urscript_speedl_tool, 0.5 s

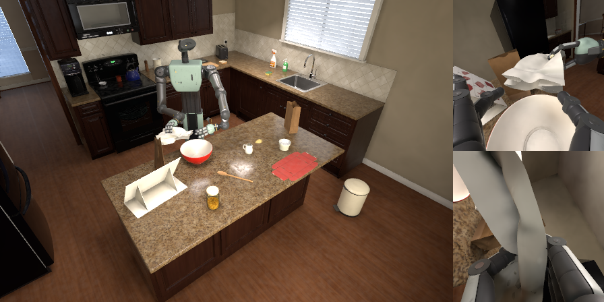R -482 1152 1861, -18 1 -98, -25 -97 3, 1, tips 0 -19 142, 23 -5 145, 0 -1 147, -23 -4 145. L -242 1120 1799, -97 18 -17, -11 33 94, 87, tips 0 58 145, 23 -99 132, 0 -47 146, -23 -103 129. Base. Camera 2303, 0 59 81, 100 0 0

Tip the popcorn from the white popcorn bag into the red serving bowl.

speedl(in_tool([-0.001, 0.000, 0.000, 0.00, 0.00, 0.00]), a=5) # right
rq_move(255) # right
set_thumb([0.000, 0.000, 0.000]) # right
set_index([0.000, 0.000, 0.000]) # right
set_middle([0.000, 0.000, 0.000]) # right
set_ring([0.000, 0.000, 0.000]) # right
speedl(in_tool([-0.004, -0.001, 0.015, -0.02, 0.03, -0.29]), a=5) # left
rq_move(114) # left
set_thumb([0.000, -0.012, 0.000]) # left
set_index([0.000, 0.000, 0.000]) # left
set_middle([0.000, 0.015, 0.000]) # left
set_ring([0.000, 0.000, 0.000]) # left
set_base([0.000, 0.000, 0.000])
